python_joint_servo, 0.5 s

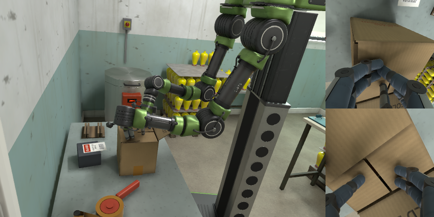R joints -30 8 100 26 -80 138, 471 61 213, 0 -2 -100, -27 -96 1, 49, tips 0 -34 146, 12 33 146, -12 33 146. L joints 9 14 85 64 -96 114, 542 139 219, -13 -42 -90, 32 -88 36, 0, tips 0 5 144, 12 -3 144, -12 -4 146. Torso joints 706. Base. Camera 443 1055 785, -4 -91 -41, -99 0 11
right.servo_j([-0.530, 0.148, 1.752, 0.461, -1.388, 2.403])
right.gripper.move(0.049)
right.move_thumb(0.000, -0.034, 0.146)
right.move_index(0.012, 0.033, 0.146)
right.move_middle(-0.012, 0.033, 0.146)
left.servo_j([0.155, 0.249, 1.491, 1.108, -1.679, 1.989])
left.gripper.move(0.000)
left.move_thumb(0.000, 0.005, 0.144)
left.move_index(0.012, -0.003, 0.144)
left.move_middle(-0.012, -0.004, 0.146)
torso.move(0.706)
base.move(0.000, 0.000, 0.000)

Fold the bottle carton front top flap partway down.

right.servo_j([-0.524, 0.152, 1.801, 0.461, -1.439, 2.423])
right.gripper.move(0.059)
right.move_thumb(0.000, -0.039, 0.145)
right.move_index(0.012, 0.036, 0.146)
right.move_middle(-0.012, 0.038, 0.146)
left.servo_j([0.162, 0.271, 1.510, 1.115, -1.707, 2.031])
left.gripper.move(0.028)
left.move_thumb(0.000, 0.030, 0.147)
left.move_index(0.012, -0.027, 0.149)
left.move_middle(-0.012, -0.027, 0.149)
